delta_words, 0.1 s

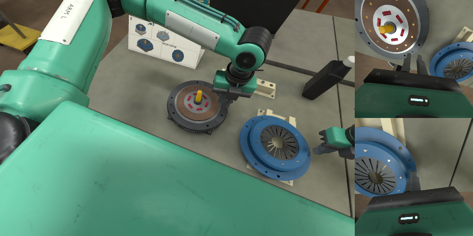R 474 488 137, -2 100 1, 96 2 -27, 0. L 160 422 287, -1 100 0, 98 1 -20, 17. Base. Camera 1390, 0 88 48, 100 0 0

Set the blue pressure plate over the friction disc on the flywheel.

R up 1 tipaway 0 L right 36 down 1 near 35 cw 2 close 17 B500500500
